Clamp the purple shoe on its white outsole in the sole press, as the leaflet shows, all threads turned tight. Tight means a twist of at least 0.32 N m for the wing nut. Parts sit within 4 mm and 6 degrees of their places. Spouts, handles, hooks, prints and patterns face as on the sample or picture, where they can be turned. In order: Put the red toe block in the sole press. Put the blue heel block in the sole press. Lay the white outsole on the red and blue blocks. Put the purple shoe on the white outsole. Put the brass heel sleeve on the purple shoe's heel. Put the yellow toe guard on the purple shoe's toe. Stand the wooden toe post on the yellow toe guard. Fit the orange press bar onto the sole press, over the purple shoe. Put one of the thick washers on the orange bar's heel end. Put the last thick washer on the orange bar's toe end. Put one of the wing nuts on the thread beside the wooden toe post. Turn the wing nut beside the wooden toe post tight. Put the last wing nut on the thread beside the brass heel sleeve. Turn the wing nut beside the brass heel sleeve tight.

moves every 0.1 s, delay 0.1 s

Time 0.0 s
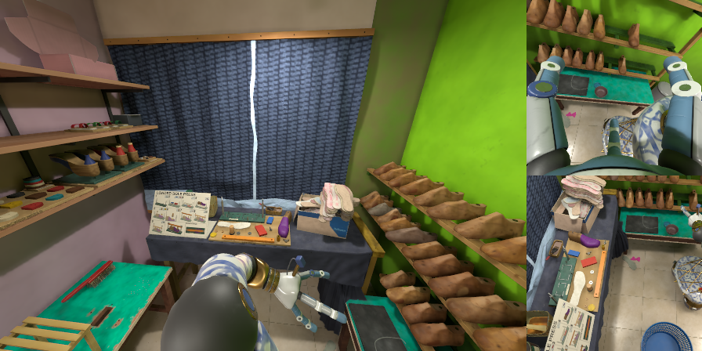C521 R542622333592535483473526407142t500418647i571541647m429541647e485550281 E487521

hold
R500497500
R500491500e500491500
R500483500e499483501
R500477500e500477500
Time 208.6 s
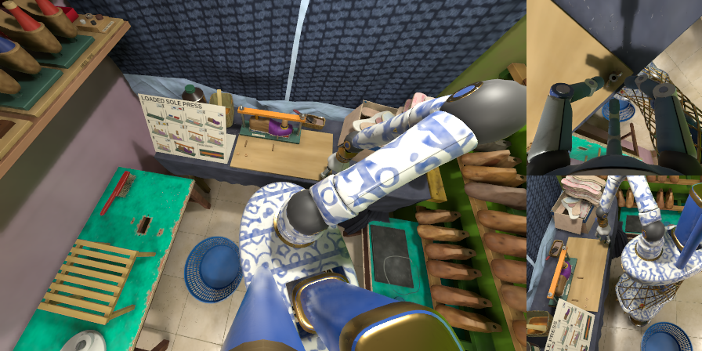C566 R578686343501600500502500400036t500474647i523513646m477513647e584551305 E485566

hold
hold
R500503501500508500500
R500508501500515500500
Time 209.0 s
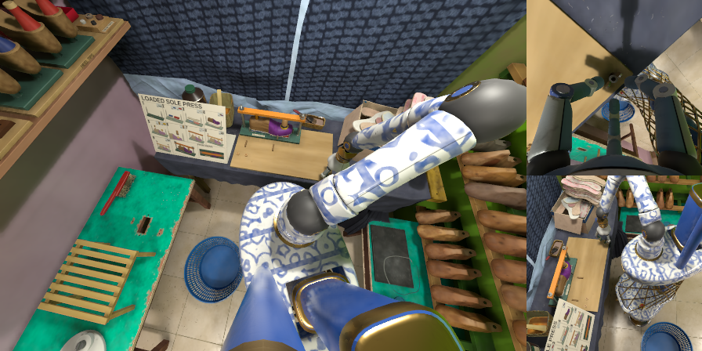C566 R578686343501600500501500400036t500474647i523513646m477513647e584552306 E485566

R500511501500516500500
R500512501500512499500
R500512501500508499500
R500511501500505500500
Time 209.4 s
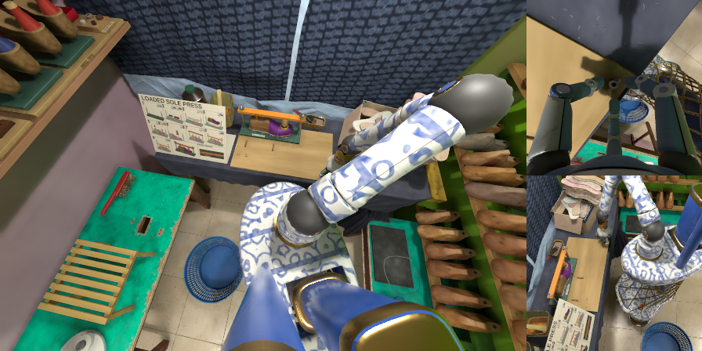C566 R578691343502600500481501402036t500474647i523513646m477513647e583553312 E485566

R500509500
R500507499500501500500
hold
hold
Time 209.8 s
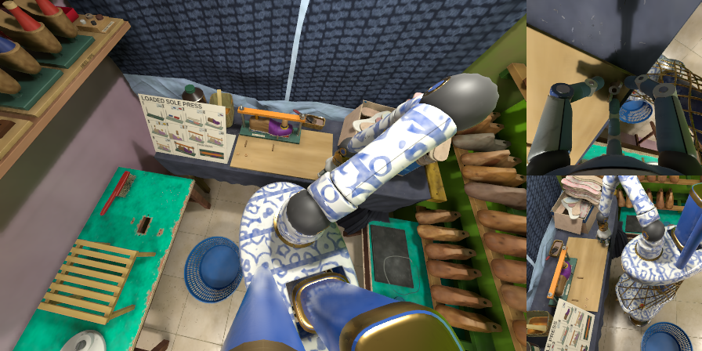C566 R578695343501600500477501403036t500474647i523513646m477513647e583556316 E485566

hold
Rt500506500i495498500m505497500
Rt500511500i491495500m510494500
Rt500512500i490494500m511494500
Rt500502499i498499499m502499499
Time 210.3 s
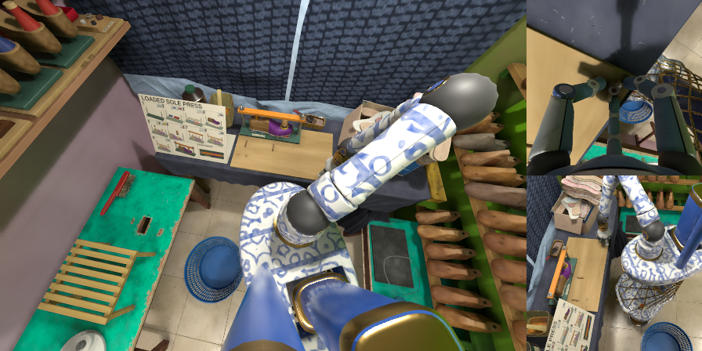C566 R578695343502600500477501403027t500480647i519511647m480511647e583556316 E485566

Rt500504498i494497497m506496497
Rt500507496i491495495m509494495
hold
Rt500507497i494495497
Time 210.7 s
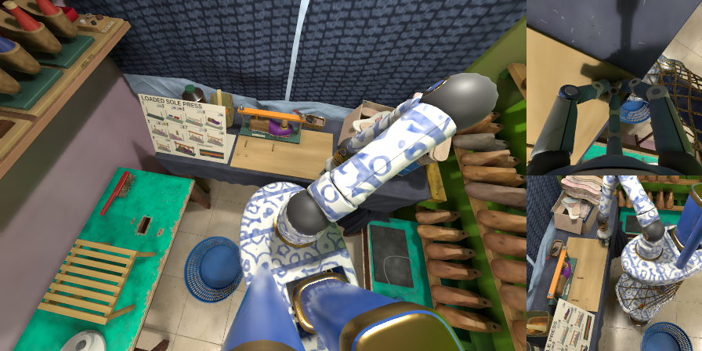C566 R578695343502600500477501403014t500485646i512508645m487508645e583556316 E485566

Rm506496497
hold
hold
R497492502500496500500
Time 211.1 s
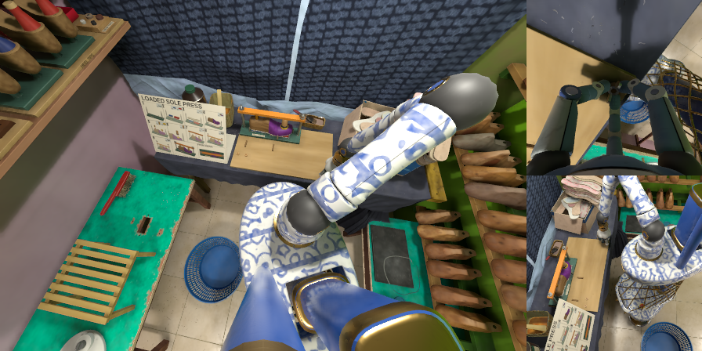C566 R578695343502600500477501403013t500485646i512507645m488508645e583556316 E485566

R494484505500492500500
R485480510500489500500
R475480517500486500500i495496497m505494496
R466481524500484500500
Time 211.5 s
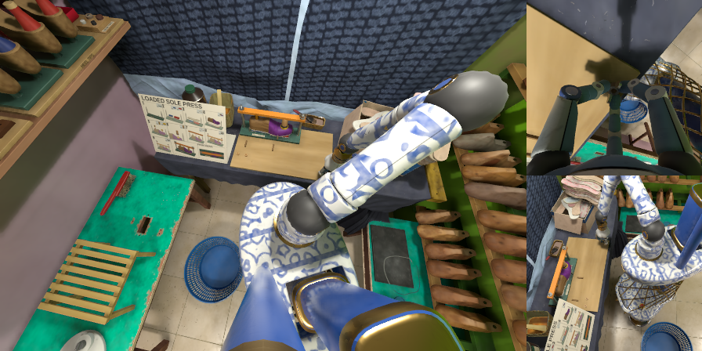C566 R575689346502600500487501401013t500485646i512507645m488508645e581553313 E485566

R462481527500483501500
R460481529499481501500
R459482529500480501500
R459483528500480500500i496495498m505495497
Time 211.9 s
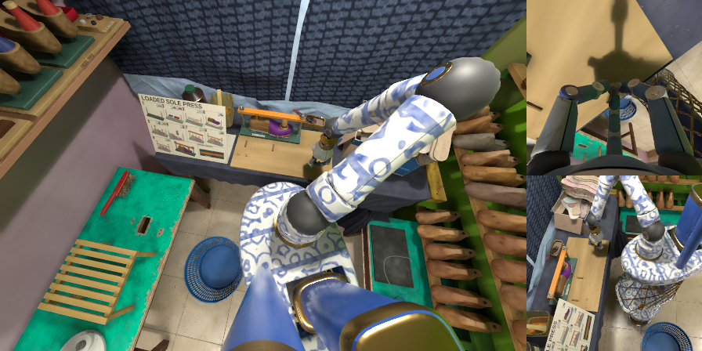C566 R559681357502600500513500401013t500485646i512507645m488507645e576550317 E485566

R460482529500479500500
R459482529500478501500
R459483528500478501500
R459482529500477501500
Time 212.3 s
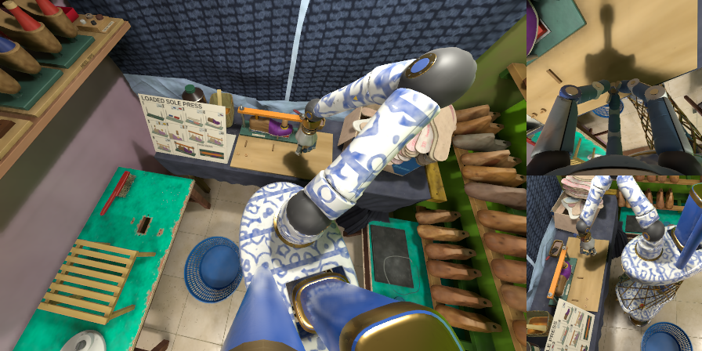C566 R542673369502600500543499410013t500485646i512507645m488507645e571551323 E485566

R459482529500477501500
R460483529501477501500
R459483529501477500500
R460483528500477500500
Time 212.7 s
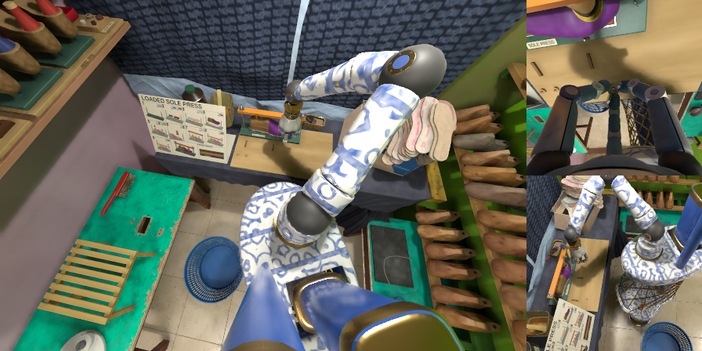C566 R524666381501600500571499429013t500485646i512507645m488507645e566554332 E485566

R459482529500477500500
R460483529501478501500
R459482529501478501500
R459482529501479500500
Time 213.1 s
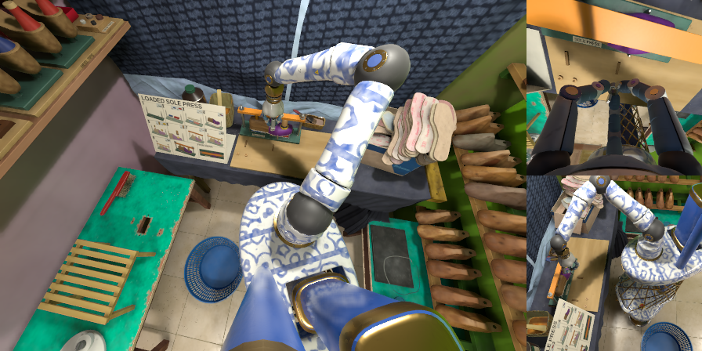C566 R507658393502600501590499456013t500485646i512507645m488507645e558560341 E485566

R460483529501480500500
R459483529500480500500t500508496i496495497m504494497
R460484528500481500500
R462486527501483500500
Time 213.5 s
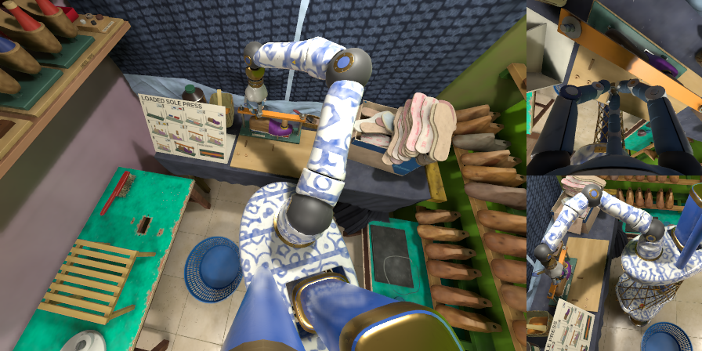C566 R489650405501600500599499486013t500485646i512507645m488507645e545567351 E485566

R466488524502484500500
R473492519501485500500
R481497514501487500500
R490499508501492500500
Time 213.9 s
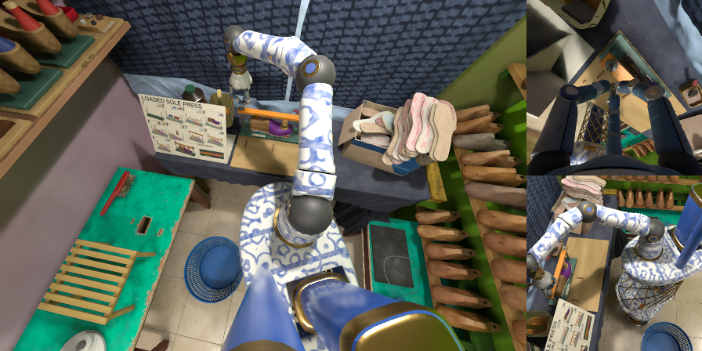C566 R474645415502600501599498510013t500485646i512507645m488507645e529575356 E485566

hold
R500500500i497495498m504495498
hold
R500501500
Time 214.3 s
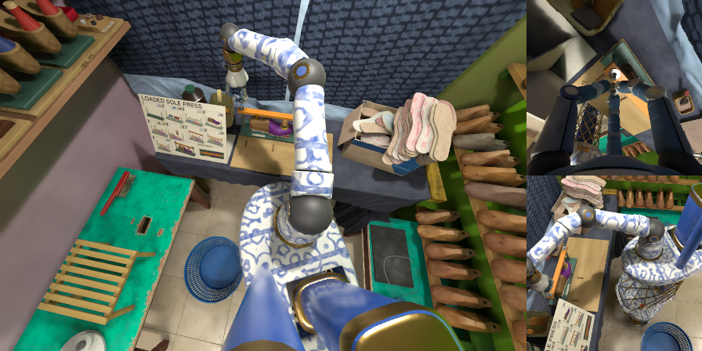C566 R471645417502600501598498517013t500485646i512507645m487507645e526577357 E485566

R500505502
R499510503500501501500
R499512503
R500510501
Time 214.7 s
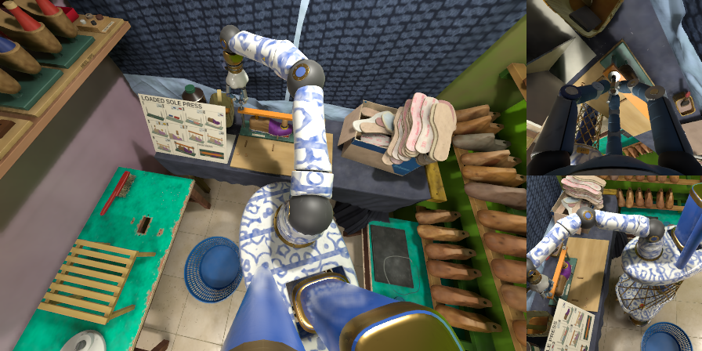C566 R471647418501600501599499517013t500485646i512507645m487507645e526578358 E485566

R501508499
R501506498
R501503498
R500503499
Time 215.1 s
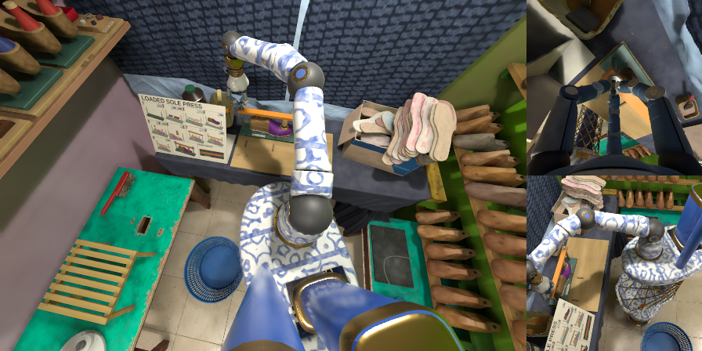C566 R471651418501600501599499516013t500485646i512507645m488507645e526580358 E485566

hold
hold
hold
R500502501i498494498
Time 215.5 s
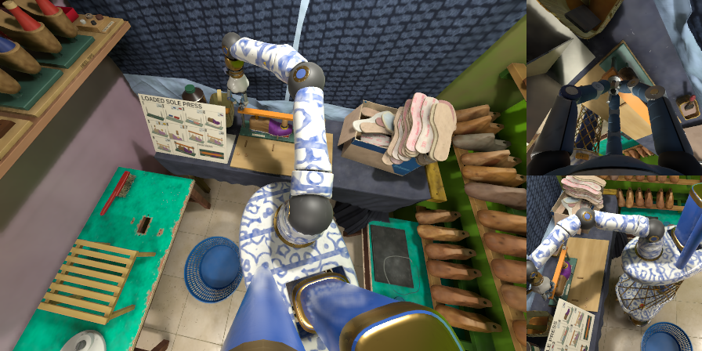C566 R471652418501600501599499516013t500485646i512507645m487507645e527580358 E485566

R500504500
R500506500
R500506500
R500505500
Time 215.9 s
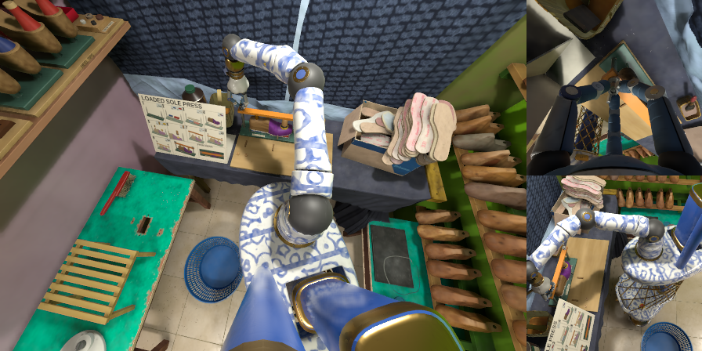C566 R471653418501600501599499516013t500485646i512507645m488507645e527581359 E485566

R500504500
hold
Ri498496498m504493497
hold
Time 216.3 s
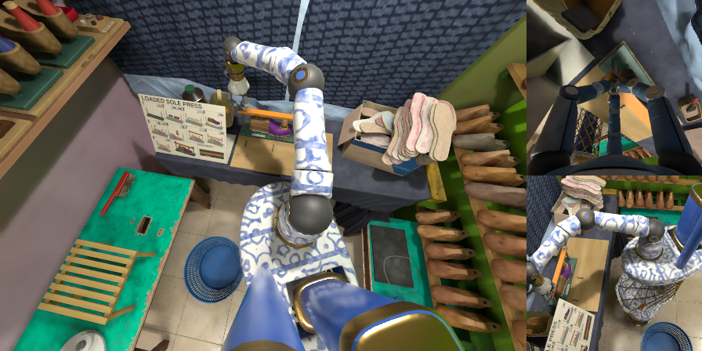C566 R471655418501600501599499516014t500484646i512507645m487508646e527581359 E485566

hold
Rt500504498i499498499m502496498
Rt500499500i500500501m501500500
Ri501500500m499500500
Rt500498500i502501500m498501500
Rt500498500i502501500
Rt500497500i503501500m497501500
Rt500497500i504501500m496501500
R500500500i503501500m496501500
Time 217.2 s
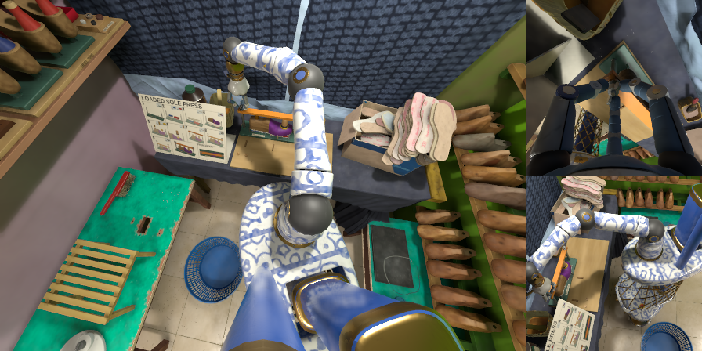C566 R471655418501600501599499516019t500481646i514508645m485510646e527581359 E485566

hold
Rm499500500
hold
Rt500499500i501501500
Ri502502501m499501501
Rt500498501
Ri502501501m499501501
R501498504
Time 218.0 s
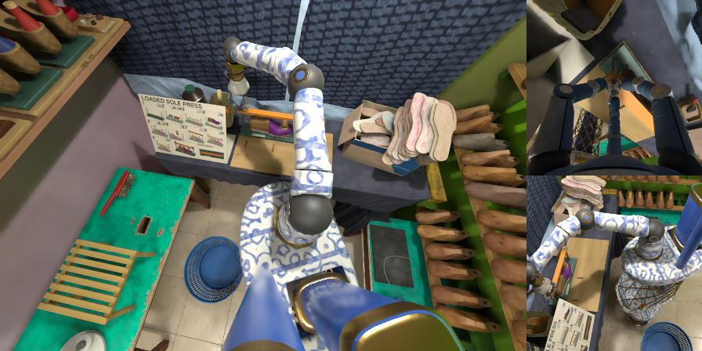C566 R471655418501600501599499516027t500478646i518510646m481511646e527581359 E485566

R503495512i501501501
R507494515
R513497513
R517499508
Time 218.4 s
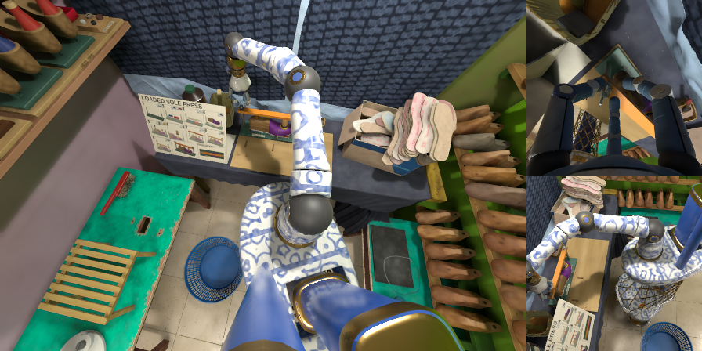C566 R473654422501600501599499516029t500477647i519511647m481511647e525583359 E485566

R520500501
R515495497500502501500
R505486496499506503500t500504499
R487484492497508504500t500504498
